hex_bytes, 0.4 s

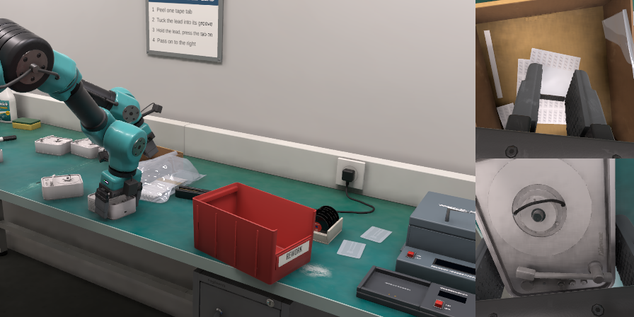R -297 551 1275, -19 97 14, 61 0 79, 93. L -267 506 1621, 40 87 29, 59 0 -81, 25. Camera 1324, 1 31 95, 100 -3 0

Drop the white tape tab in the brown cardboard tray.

80D8078087FC7787FD02F7CD7FA8688138057C9BFE
